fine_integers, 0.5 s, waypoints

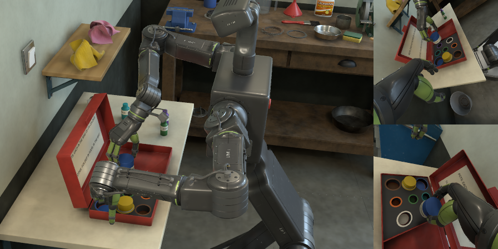R 365 114 966, 1 0 -100, 63 77 1, 50, tips 15 13 124, 24 78 126, 6 79 125, -10 43 56, -22 41 51. L 321 401 1003, 1 1 -100, -35 94 0, 63, tips 15 -8 125, 24 -85 126, 7 -86 126, -10 -40 66, -22 -39 60. Base. Camera -25 1432 1965, 12 -84 -53, -98 -17 5
36452,11401,96623,10581,29537,72,4998,1532,1345,12440,2392,7832,12551,603,7853,12540,-1030,4296,5568,-2183,4133,5091,32113,40117,100324,-5569,30778,46,6262,1462,-787,12454,2402,-8526,12558,654,-8572,12580,-984,-4003,6599,-2158,-3930,5958,0,0,0

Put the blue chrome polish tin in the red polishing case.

38726,23110,94270,9465,29864,24,3564,1700,3505,12050,2275,6777,12416,602,6797,12305,-1053,4329,5545,-2125,4087,5177,32093,40109,100323,-5569,30778,42,6275,1477,-742,12456,2401,-8529,12559,650,-8590,12583,-986,-4007,6552,-2134,-3933,5962,-5,-9,1
